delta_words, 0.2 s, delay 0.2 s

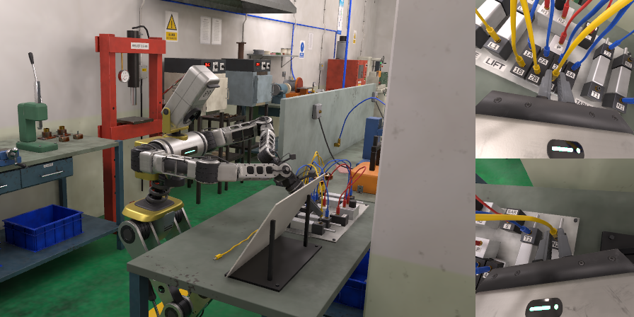R 329 580 1685, 71 70 -9, -12 0 -99, 13. L 281 580 1928, 69 71 -18, -24 0 -97, 13. Base. Camera 672, 1 22 98, 100 -4 0

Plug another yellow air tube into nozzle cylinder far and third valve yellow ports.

R down 11 close 13 L down 11 away 1 tipaway 0 close 13 B500500500
